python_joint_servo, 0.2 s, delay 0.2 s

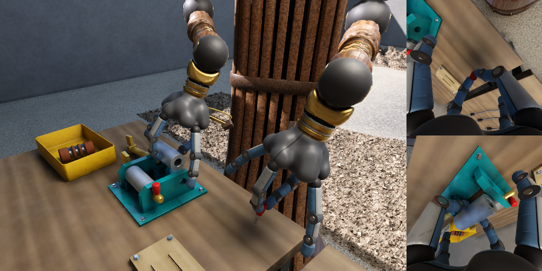R joints -28 -19 1 106 -24 -84 60, 421 -201 97, 24 -34 -91, 81 -45 38, 38, tips 0 -30 177, 115 0 177, 0 28 177, -116 0 177. L joints 5 -8 -12 95 19 -76 -27, 504 74 84, 14 -36 -92, -83 46 -31, 10, tips 0 14 177, 115 0 177, 0 -15 178, -116 0 177. Torso joints 699. Base. Camera 984 136 482, -82 -34 -45, -38 92 -1
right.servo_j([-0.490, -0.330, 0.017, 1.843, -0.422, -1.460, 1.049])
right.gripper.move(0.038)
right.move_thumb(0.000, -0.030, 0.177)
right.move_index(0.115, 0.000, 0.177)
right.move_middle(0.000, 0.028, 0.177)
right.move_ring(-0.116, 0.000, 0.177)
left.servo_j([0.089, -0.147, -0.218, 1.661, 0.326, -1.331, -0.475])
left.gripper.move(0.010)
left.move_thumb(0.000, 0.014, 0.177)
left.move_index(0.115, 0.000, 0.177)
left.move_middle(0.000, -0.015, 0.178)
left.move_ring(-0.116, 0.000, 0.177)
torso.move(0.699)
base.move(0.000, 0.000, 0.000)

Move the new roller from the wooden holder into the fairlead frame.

right.servo_j([-0.515, -0.312, 0.032, 1.754, -0.421, -1.411, 1.085])
right.gripper.move(0.023)
right.move_thumb(0.000, 0.003, 0.157)
right.move_middle(-0.001, -0.016, 0.145)
left.gripper.move(0.000)
left.move_thumb(0.000, -0.016, 0.155)
left.move_index(0.115, 0.000, 0.178)
left.move_middle(0.000, 0.033, 0.132)
